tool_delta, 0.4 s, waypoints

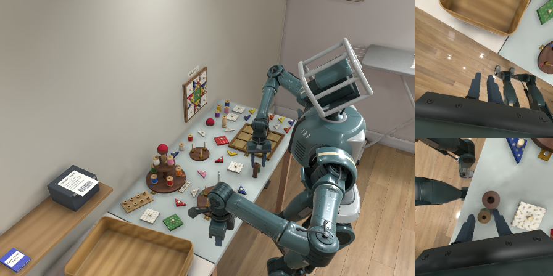R 238 1197 1332, 2 98 -21, -100 0 -10, 41. L 33 994 741, 0 100 0, 23 0 97, 15. Base. Camera 1241, 0 61 79, 100 1 0

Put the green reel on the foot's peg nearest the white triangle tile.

R498500511500500500500 L500500500 B500500500
